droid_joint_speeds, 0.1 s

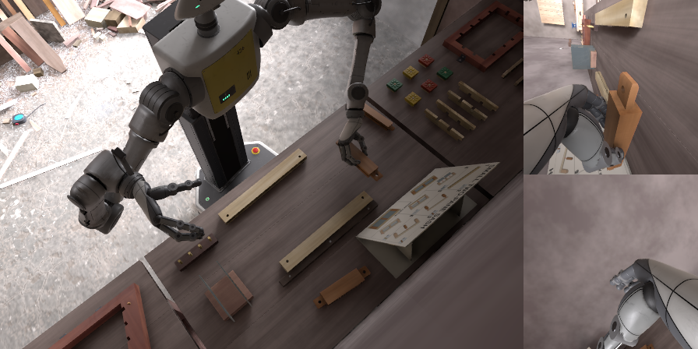R joints 2 59 60 128 -98 77 -88, 435 -413 572, 66 73 -19, 73 -68 -4, 104, tips 9 -10 133, 25 112 135, 7 113 135, -11 113 131. L joints 32 69 -77 115 -29 -7 22, 531 184 81, 76 -12 -64, 16 99 0, 41, tips 14 -22 134, 26 -79 135, 6 -80 135, -11 -74 131. Torso joints 787. Base. Camera 825 -525 1388, -36 29 -89, 74 67 -8

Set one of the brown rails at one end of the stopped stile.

[0.01, 0.02, 0.00, 0.00, 0.01, 0.01, 0.01, 0.00, 0.000, 0.000, 0.000, 0.000, 0.000, 0.000, 0.000, 0.000, 0.000, 0.000, 0.000, 0.000, 0.32, -0.31, -0.53, 0.29, 0.04, -0.70, -0.03, 0.75, 0.000, 0.000, 0.000, 0.000, 0.000, 0.000, 0.000, 0.000, 0.000, 0.000, 0.000, 0.000, -0.006, 0.000, 0.000, 0.00]
